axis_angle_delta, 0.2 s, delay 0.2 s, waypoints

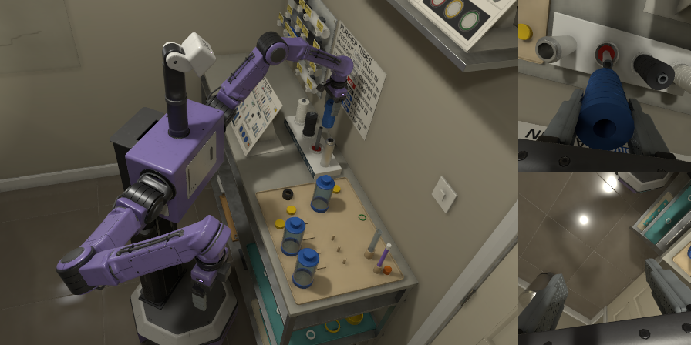R 380 -409 400, 0 0 -100, 0 100 0, 94. L 406 612 265, -1 0 -100, -70 71 1, 51. Base. Camera 644 -883 1366, -23 66 -72, 91 40 7

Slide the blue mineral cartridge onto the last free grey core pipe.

right position: -0.1 0.0 0.1
left position: -0.6 -0.5 -0.2; rotation: -0.20 -0.43 0.88 0.7; gripper: 4.1
base: 0.0 0.0 0.0
